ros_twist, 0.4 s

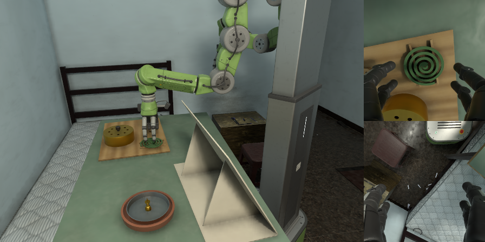R 440 -252 234, 0 0 -100, 0 100 0, 126, tips 18 -74 147, 18 74 147, -18 74 147, -18 -74 147. L 314 446 70, -1 0 -100, -70 72 0, 99, tips 18 58 147, 18 -58 147, -18 -57 147, -18 58 147. Base. Camera -524 1078 554, 66 -65 -39, -71 -70 -3

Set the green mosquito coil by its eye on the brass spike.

right_twist: {linear: {x: 0.000, y: 0.000, z: 0.000}, angular: {x: 0.00, y: 0.00, z: 0.00}}
right_gripper: {position: 0.126}
right_thumb: {thumb_x: 0.000, thumb_y: 0.000, thumb_z: 0.000}
right_index: {index_x: 0.000, index_y: 0.000, index_z: 0.000}
right_middle: {middle_x: 0.000, middle_y: 0.000, middle_z: 0.000}
right_ring: {ring_x: 0.000, ring_y: 0.000, ring_z: 0.000}
left_twist: {linear: {x: 0.002, y: 0.001, z: -0.019}, angular: {x: 0.00, y: 0.00, z: 0.00}}
left_gripper: {position: 0.099}
left_thumb: {thumb_x: 0.000, thumb_y: 0.000, thumb_z: 0.000}
left_index: {index_x: 0.000, index_y: 0.000, index_z: 0.000}
left_middle: {middle_x: 0.000, middle_y: 0.000, middle_z: 0.000}
left_ring: {ring_x: 0.000, ring_y: 0.000, ring_z: 0.000}
cmd_vel: {linear: {x: 0.000, y: 0.000}, angular: {z: 0.000}}
